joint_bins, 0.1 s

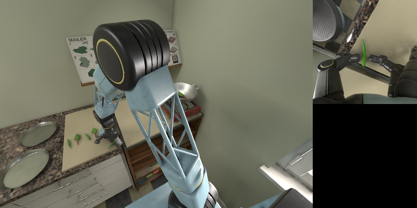R joints -26 21 -3 124 4 31 -12, 552 220 22, 5 4 -100, 85 53 6, 21, tips 0 -23 157, 30 125 157, 0 21 160, -30 125 157. Torso joints 472. Camera 17 165 725, 70 -35 -63, -45 -89 0

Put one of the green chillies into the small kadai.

128 128 128 128 128 128 128 28 128 130 128 128 128 128 128 126 128 128 128 128 128
